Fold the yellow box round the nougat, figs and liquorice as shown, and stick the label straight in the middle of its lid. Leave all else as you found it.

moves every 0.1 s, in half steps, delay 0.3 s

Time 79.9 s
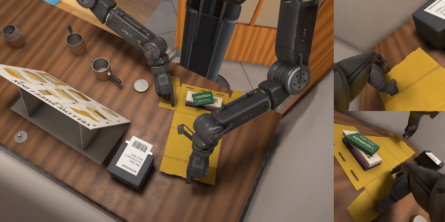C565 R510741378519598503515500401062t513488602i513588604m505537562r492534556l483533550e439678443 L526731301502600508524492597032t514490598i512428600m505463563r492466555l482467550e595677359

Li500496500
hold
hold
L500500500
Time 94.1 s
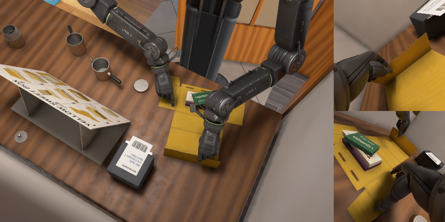C565 R510741378519598503515500401061t512489602i513588604m505537562r492534556l483533550e440678444 L535731314496599484523516596000t514451601i512441605m506461554r491464547l482465543e604690387

R495518473 L498500469 B487497500
R496518470i499487503 L498500466 B486496500
R495518468e508502470 L497500464 B485496500
R495518468e509500469 L496498463 B485496500
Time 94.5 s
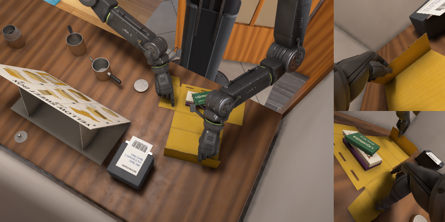C565 R510741378519598503515501401061t512489602i513588604m505537562r492534556l483533550e441678445 L535731315496599484523516596000t514451601i512441605m506461554r491464547l482465543e603689389

R495518468 L498500462 B485496500
R496518465 L497498460 B485495500
R496518465 L497500460 B484495500
R494518466t500504501 L495498461 B484496500
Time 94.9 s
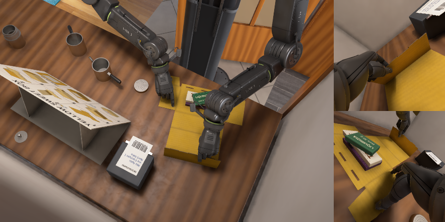C565 R510741378519598504515501401060t512490603i512589604m505537562r492534556l483533550e442678447 L535731315496599484523516596000t514450601i512441605m506461554r491464547l482465543e601688392

R494518466 L496498463 B485496500
R497518467 L497500464 B486496500
R495518468 L497500464 B486496500
R496518470 L497500464 B486496500
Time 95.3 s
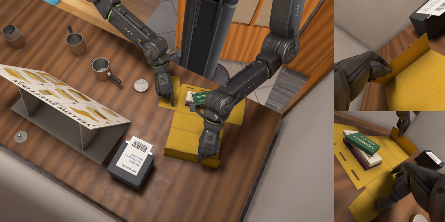C565 R510741378519598504515501401060t512490603i512589604m505537562r492534556l483533550e444677449 L535731315496599484523516596000t513450601i512441605m505461554r491464547l482465543e598686395

R495518473 L497498467 B487496501
R495518475i500487503 L497500472 B489497501
R497518479t501504501 L498500473 B490497500
R498518480 L499500475 B491498500
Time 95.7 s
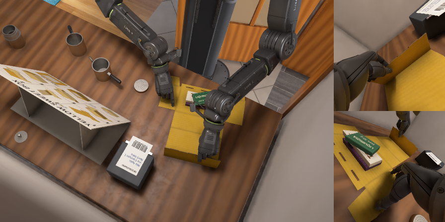C565 R510741378519598504515501401060t512490603i512588604m505537562r492534556l483533550e446677451 L535731315496599484523516596000t513450601i512441605m505461554r491464547l482465543e595684397

R498518485 L499500479 B493498500
R497518488 L500500484t500488494i503514497 B494498500
R498518492 L499500487 B495499500
R498518497 L499500491
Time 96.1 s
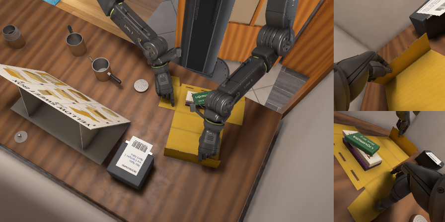C565 R510741378519598503515500401060t513489603i513588604m505537562r492534556l483533550e448677452 L535731315496599484523516596000t513450601i512441605m505461554r491464547l482465543e593682398

Lt500488493i502517495 B499499500
hold
hold
hold
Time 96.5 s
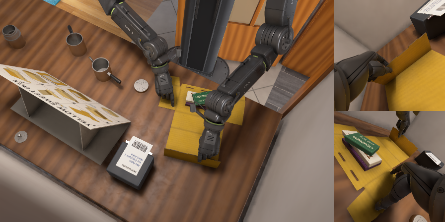C565 R510741378519598503515500401060t513489603i513587605m505537562r492534556l483533550e448677452 L535731314496599484523516596000t514450601i514440605m505461554r491464547l482465543e592681399

R500500500500500500500 L500500500
Rt499505501
hold
Rt499502500
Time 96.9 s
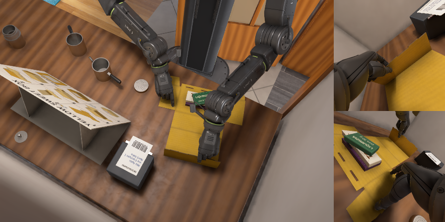C565 R510741378519598502515500401059t513490603i513586605m505537562r492534556l483533550e448677452 L535731314496599484523516596000t514450601i514440605m505461554r491464547l482465543e592681399

Ri500494501
hold
Ri500496500
Rt500501500
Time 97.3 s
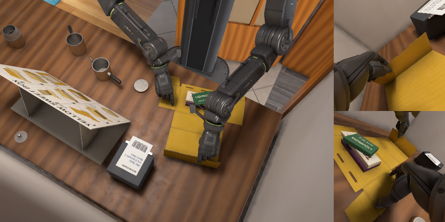C565 R510741377519598502515499401054t513493603i513581606m505537562r492534556l483533550e448677452 L535731314496599484523516596000t514449601i514440605m505461554r491464547l482465543e592681399

Ri500497500
Ri500497501
Ri500496501
hold
hold
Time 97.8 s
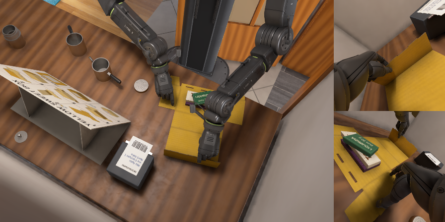C565 R510741377519598502515499401053t513493603i513581606m505537562r492534556l483533550e448677452 L535731314496599484523516596000t514449601i514440605m505461554r491464547l482465543e592681399

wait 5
R500482504
R500464504
R501464502t500497500i500502500
Rt500496500i500509498
Ri500510498 Lt501488494i501516496
Ri500507498
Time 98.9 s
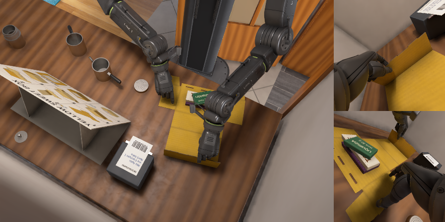C565 R510737377519598502515500401052t513493603i513579606m505537562r492534556l483533550e447676452 L535731314496599484523516596000t514449601i514440605m505461554r491464547l482465543e592681399

R499498503
hold
hold
hold
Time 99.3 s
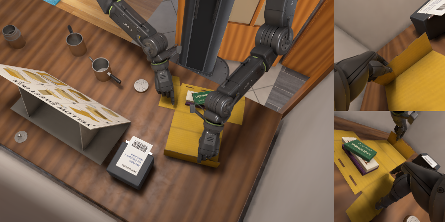C565 R510736377519598503515500401060t513490603i513589604m505537562r492534556l483533550e446675452 L535731314496599484523516596000t514449601i513440605m505460553r491464547l482465543e592681399

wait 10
R499500498498512492500t500509501i500491501
R499502494498522485500t500515501i500485501
R498504492497530479500t500507502i500493502r500500499
R498504492497532476500t500513501i500488501m500500498r500500498l500500499
R496506493497534476500t500504500i500496500m500500501r500499500l500500501
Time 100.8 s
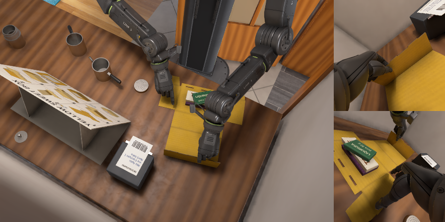C565 R509736377522598501511499401052t513495604i513583605m505537562r492534556l483533550e447676454 L535731314496599484523516596000t514449601i513440605m505460553r491464547l482465543e592681399

R496506493497534476500t500499499i500500499m500500501l500500501
R498504492497534476500t500496499i500503499
R498504492496534477500t500506500i500492500m500500499r500500499l500500499
R498504492496534477500t500501500i500499500m500499500r500501500l500500499
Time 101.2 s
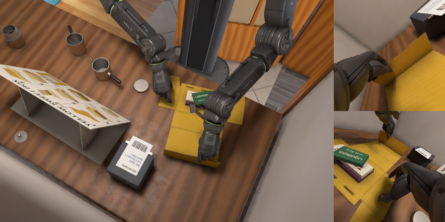C565 R509736375535594495492498400035t513506605i513572606m505537562r492534555l482533550e450681459 L535731314496599484523516596000t514449601i513440605m505460553r491464547l482465543e592681399

R499506494496534477500t500500499i500502500m500499500e528524527
R499506494497534476500t500498500m500500501
R499506494496532477500t500499500
R500502496497522483500l500500501
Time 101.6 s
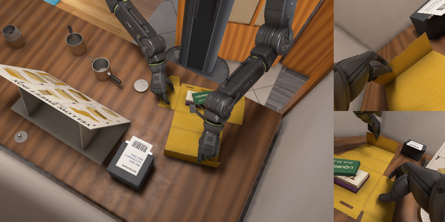C565 R509737373546588485472499404034t513506605i513571606m505536562r492534555l482533550e454685464 L535731314496599484523516596000t514449601i513440605m505460553r491464547l482465543e592681399

hold
R500500500
hold
hold
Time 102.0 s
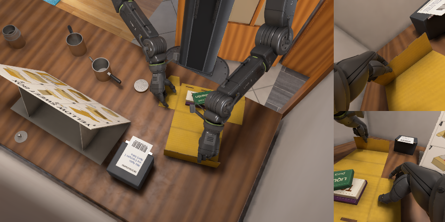C565 R509738372553581476456502410038t513505605i513574605m505536563r492534556l482533550e458688468 L535731314496599484523516596000t514449601i513440605m505460553r491464547l482465543e592681399

R501500502
R501508502
R501518502
R501526502
R501526502
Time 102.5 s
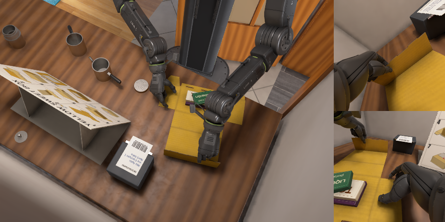C565 R509738371553581475455502410038t513505605i513574605m505536563r492534556l482533550e459688468 L535731314496599484523516596000t514449601i513440605m505460553r491464547l482465543e592681399

R499520503
hold
Rt496502500
R504516502t495502500i498500500
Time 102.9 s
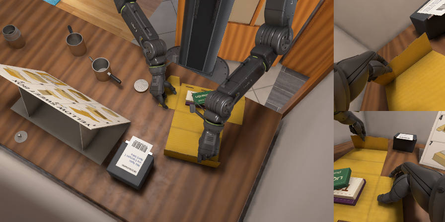C565 R509741371554580475456502410039t516504605i514574605m505536563r492534556l482533550e460689468 L535731314496599484523516596000t514449601i513440605m505460553r491464547l482465543e592681399

Rt494502500
Rt493502500
Rt492502500i497500500 L502502508494500501500
L507508519481500504500
Rt491503500 L509512530472500508500
L511516533466500509500
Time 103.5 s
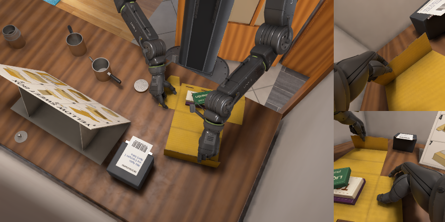C565 R509741371554580475456502410039t516504604i514574605m505536563r492534556l482533550e460689468 L535731314496599484523516596000t514449601i513440605m505460553r491464547l482465543e592681399

Rt490503499i497500499 L509520534464500510500
Rt495505500i499496500m500500499l500500499 L509524534461500509500
Rt497512500i500489500m500500497r500500498l500500498 L509506534469500507500
Rt498515500i500486500 L508470533480500505500
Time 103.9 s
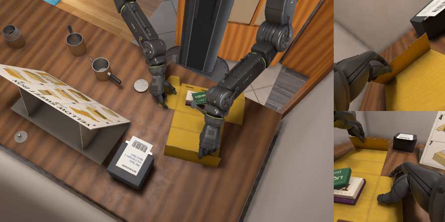C565 R509741371554580475456502410038t515504605i513574606m505536563r492534556l482533550e460689468 L536732318492594468522533592000t514450601i513440605m505460553r491464547l482465543e596687409

Rt498511500i500490500m500500497r499500497l501500498 L509436530
Rt496507500i499494500m500500497l501500498 L509418530494500501500
Rt496502500i499496500r500500498 L507416531496500500500e543496509
Rt496501500i499498500m500500498r500500498l500500498 L506426529494502501500
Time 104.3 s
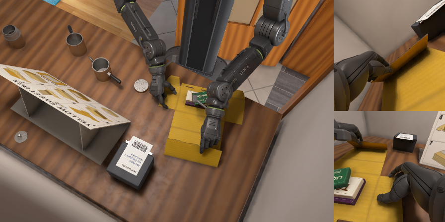C565 R509741371554580475456501410034t517507605i514572606m505537560r492534554l482533549e460689468 L537731323489587453520548585000t514451602i513440605m505460553r491464547l482465543e599691418

Rt495500500l500501499 L507442531492502502500
Rt495499500i499499500m500500501 L509462534489500504500
Rr500500501l500500501 L511478545481500504500
Rt495498500i498500500m500500502r500500502 L514492559475500505500
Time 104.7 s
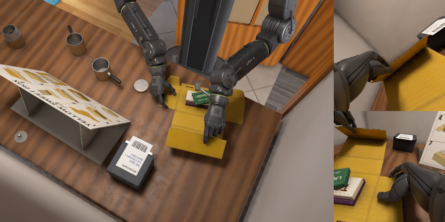C565 R509741371554580474456501410033t518509605i514572605m505537557r492534551l482533546e460689468 L538717328488586450520552583000t514451602i513439605m505460553r491464547l482465543e605691420

Rm500500502l500499502 L519496575471500506500
Rr500500502 L522498587467500508500e515514610
L522498592467500508500
Rm500500501 L523498593467500508500
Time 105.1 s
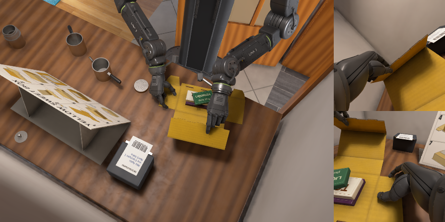C565 R509741371554580474456501410033t518509605i514572605m505537559r492534552l482533547e460689468 L540713335486579440519561577000t514451602i513439605m505460553r491464547l482465543e608694431

Rt495497500l500500501 L523494593472500508500
Rm500500501 L522486592474500506500
L523482589476500507500
Rr500500501 L522480587478500506500
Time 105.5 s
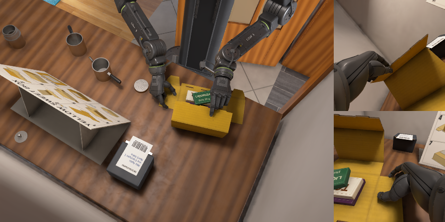C565 R509741371554580474456501410033t518509604i514572605m505537560r492534554l482533548e460689468 L544712351483565426515576564000t514451602i513440605m505460553r491464547l482465543e611694450

Ri499500500 L522484587478500506500
L522492587480500505500
L522502587480502505500
L521512585481502504500
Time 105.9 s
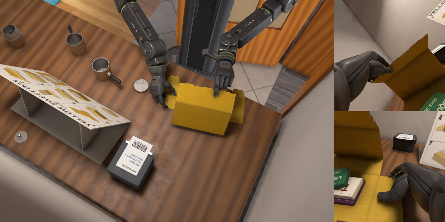C565 R509741371554580474456501410033t518509604i514572605m505537561r492534554l482533549e460689468 L547709366481554418513584553000t514451602i513441605m505460553r491464547l482465543e619690460

Ri498500500 L520520581483500506500
L521524574484500505500
L517524564486500504500
L516526558
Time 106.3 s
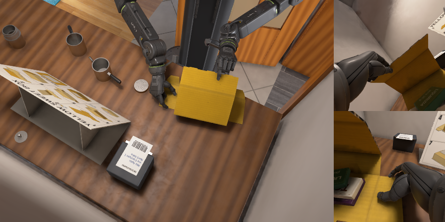C565 R509741371554580474456501410033t518509604i514572605m505537561r492534555l482533549e460689468 L551709381479544413511590543000t514451602i513441605m505460553r491464547l482465543e626686464

L514526550494500501500
L512526544
L511528538
L510528532
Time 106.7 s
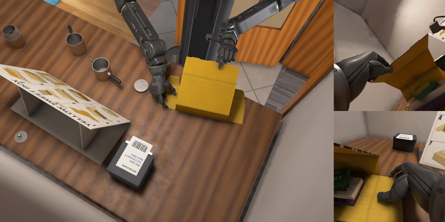C565 R509741371554580474456501410033t518509604i514573605m505537561r492534555l482533549e460689468 L554713392478537410509593536000t515451602i513441605m505460553r491464547l482465543e628684466

L509528530
L508528525e491500517
L506524522e489500521
hold
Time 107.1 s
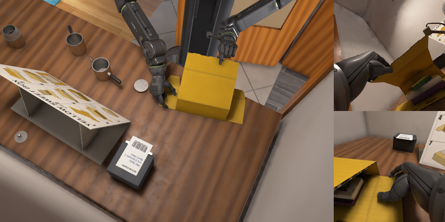C565 R509741371554580474456501410033t518509604i514573605m505537561r492534555l482533549e460689468 L555717399478536409509593534000t515451602i513441605m505460553r491464547l482465543e627684467

hold
hold
hold
L497496476
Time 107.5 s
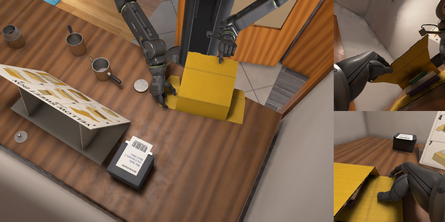C565 R509741371554580474456501410033t518509604i514573605m505537561r492534555l482533549e460689468 L556721402478536409509593534000t515451602i513441605m505460553r491464547l482465543e626684470

L490490452500498500500
L486486434
L484486430
L489490451
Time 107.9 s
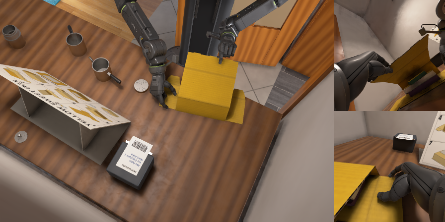C565 R509741372554580474456501410033t518509604i514573605m505537561r492534555l482533549e460689468 L555720399478536409509593534000t515451602i513441605m505460553r491464547l482465543e626685468

L495494473
hold
hold
hold
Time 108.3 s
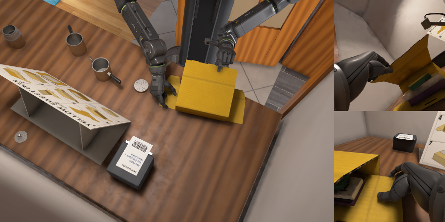C565 R509741371554580474456501410034t518509604i514573605m505537561r492534555l482533549e460689468 L553718390479535409508594534000t515452602i513441605m505460553r491464547l482465543e624687464

R495500503
R489486504
R483472506
R483462506
R487470505t499499500i500501500m500500501r500500501l501500501
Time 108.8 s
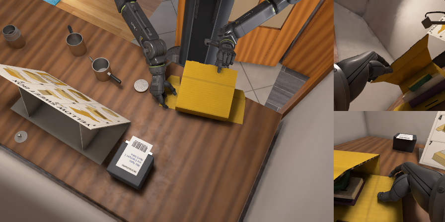C565 R508741372553581475456502410035t515507605i513573605m505537561r492534555l482533549e459689468 L553718390479535409508594534000t515452602i513441605m505460553r491464547l482465543e624687464

hold
Rm500500501
hold
hold
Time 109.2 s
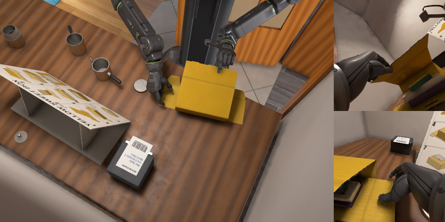C565 R506736372553581475455502410037t513506605i513573605m505536562r492534555l482533550e456687469 L553718390479535409508594534000t514452602i513441605m505460553r491464547l482465543e624687464

Rt500499500i500501500
Rt500496500i500505500
Rt500491500i500509500
Rt500487499i500510499
Rt500488499i500510499
hold
